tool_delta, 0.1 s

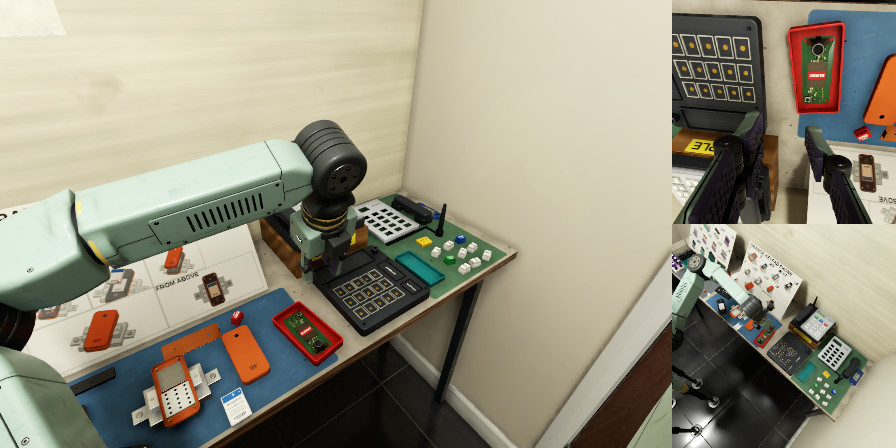R -28 377 439, -8 94 32, -81 13 -58, 36. Base. Head -36 33. Camera 1338, 0 55 84, 100 0 0

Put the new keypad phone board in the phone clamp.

R500500500 B502480499
